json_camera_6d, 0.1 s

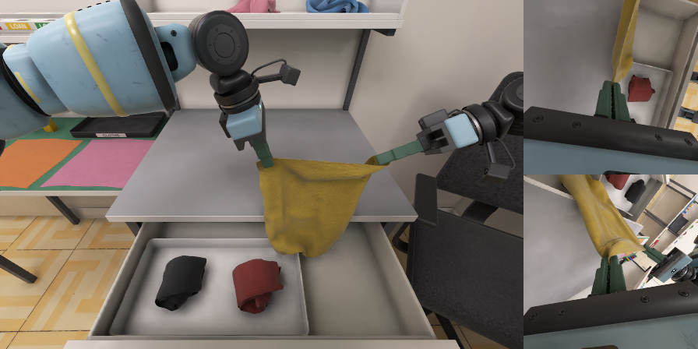R 237 -31 420, -83 36 44, -45 5 -89, 2. L 10 -29 419, 34 69 64, 0 68 -73, 2. Base. Head 0 42. Camera 524, 0 -74 -67
{"right": {"position": [0.237, -0.031, 0.420], "rotation": [0.341, 0.933, -0.114, -0.446, 0.054, -0.893], "gripper": 0.002}, "left": {"position": [0.010, -0.029, 0.419], "rotation": [0.942, -0.247, -0.229, 0.002, 0.682, -0.731], "gripper": 0.002}, "base": [0.000, 0.000, 0.000], "head": [0.002, 0.732]}

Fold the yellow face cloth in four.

{"right": {"position": [0.229, -0.036, 0.442], "rotation": [0.339, 0.934, -0.114, -0.450, 0.054, -0.891], "gripper": 0.000}, "left": {"position": [0.001, -0.034, 0.441], "rotation": [0.942, -0.247, -0.229, 0.003, 0.685, -0.728], "gripper": 0.000}, "base": [0.000, 0.000, 0.000], "head": [0.002, 0.732]}
